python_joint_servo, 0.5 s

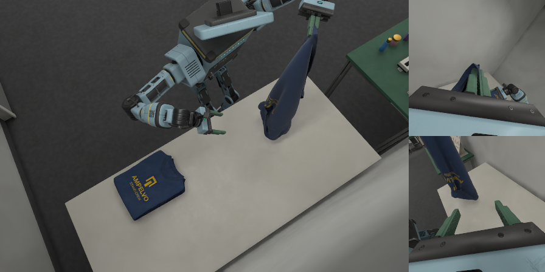R joints -38 92 86 113 127 -66 -27, 429 -339 444, 46 67 -58, 83 -56 0, 80. L joints 158 24 -84 65 -56 49 12, 509 15 814, 56 -81 -17, -79 -59 18, 3. Torso joints 464. Base. Camera 804 -687 1623, -30 20 -93, 66 75 -5
right.servo_j([-0.663, 1.606, 1.506, 1.978, 2.224, -1.158, -0.468])
right.gripper.move(0.080)
left.servo_j([2.756, 0.422, -1.460, 1.141, -0.978, 0.852, 0.218])
left.gripper.move(0.003)
torso.move(0.464)
base.move(0.000, 0.000, 0.000)

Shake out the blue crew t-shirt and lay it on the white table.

left.servo_j([2.756, 0.423, -1.460, 1.142, -0.979, 0.851, 0.218])
left.gripper.move(0.000)
